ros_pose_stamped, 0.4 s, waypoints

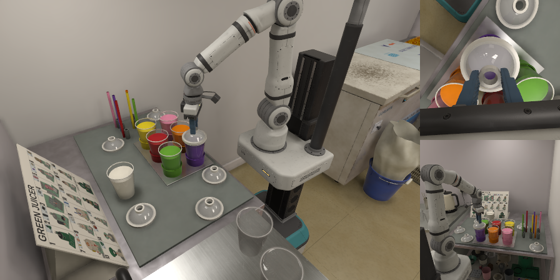R 400 -89 188, 0 0 -100, 67 74 0, 30. Base. Camera 803 656 757, -43 -68 -59, -84 54 1
pose: {position: {x: 0.4002, y: -0.0892, z: 0.1880}, orientation: {x: -0.358, y: -0.934, z: 0.001, w: 0.001}}
gripper: {position: 0.0301}
base: {forward: 0.0000, left: 0.0000, turn_left: 0.000}

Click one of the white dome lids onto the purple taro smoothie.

pose: {position: {x: 0.3996, y: -0.0889, z: 0.1642}, orientation: {x: -0.358, y: -0.934, z: 0.000, w: 0.000}}
gripper: {position: 0.0277}
base: {forward: -0.0001, left: 0.0000, turn_left: 0.000}
